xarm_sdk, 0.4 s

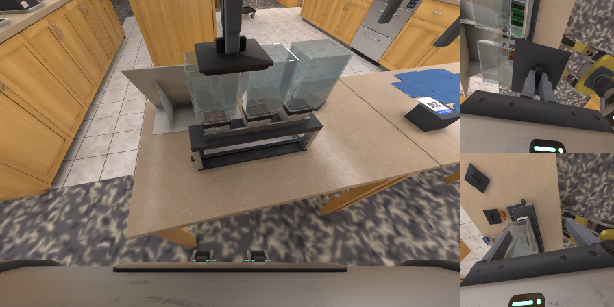R 460 -330 1202, 0 0 -100, -98 -21 0, 110. L 391 -1 1200, 0 0 -100, -98 -22 0, 11. Base. Head 0 54. Camera 112 0 1292, 58 0 -81, 0 -100 0
right.set_servo_cartesian([460.4, -329.9, 1202.4, -180.0, 0.0, -77.7])
right.set_gripper_position(847)
left.set_servo_cartesian([390.9, -1.1, 1200.4, 179.8, 0.1, -77.6])
left.set_gripper_position(84)
base.move(0.0, 0.0, 0.0)
head.move(0.0, 54.4)

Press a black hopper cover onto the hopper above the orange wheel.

right.set_servo_cartesian([460.6, -329.6, 1202.2, -180.0, 0.0, -77.7])
left.set_servo_cartesian([464.3, 38.8, 1194.6, 179.9, 0.0, -77.4])
left.set_gripper_position(3)
base.move(-0.1, 0.1, 0.0)
